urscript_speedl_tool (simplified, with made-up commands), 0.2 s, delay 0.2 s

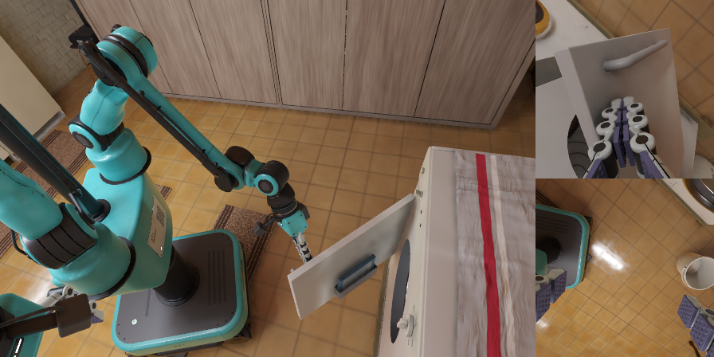R -281 397 49, 0 100 0, 13 0 -99, 116. L -14 788 352, 25 88 -41, -45 48 76, 0. Camera 1500, -12 77 63, 99 15 0

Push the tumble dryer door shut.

right: speedl(in_tool([0.000, 0.000, 0.000, 0.00, 0.00, 0.00]), a=5)
right: rq_move(0)
left: speedl(in_tool([-0.001, -0.181, 0.119, 0.19, -0.34, -0.52]), a=5)
left: rq_move(254)
